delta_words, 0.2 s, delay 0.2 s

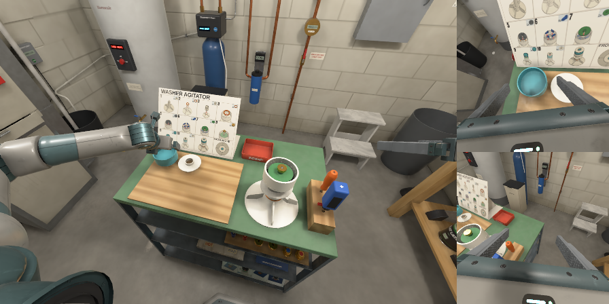R 487 353 371, -18 63 75, 98 11 14, 128. L -292 568 588, -11 78 62, 99 13 1, 128. Base. Camera 699, 0 71 70, 100 0 0

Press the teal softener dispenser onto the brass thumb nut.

R right 0 L left 18 down 41 away 8 tipaway 4 ccw 10 tipright 7 B500500500
